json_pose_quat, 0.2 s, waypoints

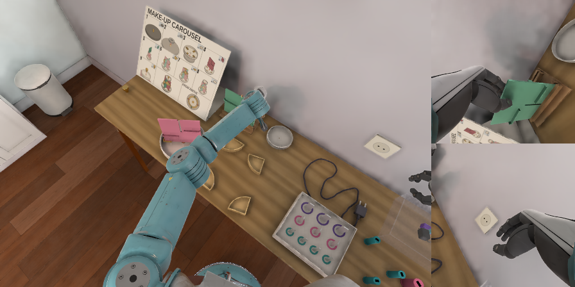R 601 -353 210, 48 13 -87, 84 22 50, 18, tips 15 30 124, 24 63 126, 6 63 126. L 740 232 160, 19 47 -86, -96 27 -7, 8, tips 15 -35 124, 24 -58 125, 7 -59 125. Base. Camera 139 121 923, 44 18 -88, 39 -92 1
{"right": {"position": [0.601, -0.353, 0.210], "rotation": [0.158, 0.590, 0.765, 0.205], "gripper": 0.018, "thumb": [0.015, 0.030, 0.124], "index": [0.024, 0.063, 0.126], "middle": [0.006, 0.063, 0.126]}, "left": {"position": [0.740, 0.232, 0.160], "rotation": [0.225, -0.589, 0.765, 0.131], "gripper": 0.008, "thumb": [0.015, -0.035, 0.124], "index": [0.024, -0.058, 0.125], "middle": [0.007, -0.059, 0.125]}, "base": [0.000, 0.000, 0.000]}

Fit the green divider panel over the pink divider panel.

{"left": {"position": [0.740, 0.233, 0.160], "rotation": [0.226, -0.586, 0.767, 0.130], "gripper": 0.000, "thumb": [0.015, -0.039, 0.124], "index": [0.024, -0.053, 0.125], "middle": [0.007, -0.054, 0.125]}}
